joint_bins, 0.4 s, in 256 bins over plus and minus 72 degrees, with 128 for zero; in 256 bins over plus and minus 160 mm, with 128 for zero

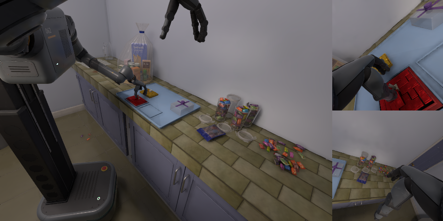R joints 81 79 -44 97 -98 88 -143, 566 -205 1292, 1 0 -100, 100 0 1, 96, tips 17 -11 123, 29 104 124, 6 105 125, -18 105 121. L joints -11 53 -30 114 0 -65 81, 451 346 803, -1 0 -100, -85 -53 1, 59, tips 17 -9 124, 27 -85 125, 6 -85 124, -13 -40 67. Torso joints 716. Base. Camera 423 -712 1345, 19 82 -54, 98 -17 8

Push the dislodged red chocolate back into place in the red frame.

128 128 128 128 128 128 128 255 128 128 128 128 128 128 128 128 128 128 128 128 128 128 128 129 127 127 128 158 129 128 127 128 128 128 128 128 128 128 128 128 128 128 128 128
